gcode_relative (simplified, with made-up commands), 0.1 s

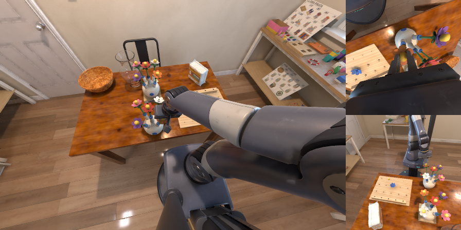R 286 158 244, 23 27 -93, -8 96 26, 20. Base. Head -8 60. Camera 6 145 745, 50 -7 -86, -13 -99 0

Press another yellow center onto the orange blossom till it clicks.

G91 G1 X0.7 Y0.3 Z-2.6 A0.0 B0.0 C0.0 S0.0
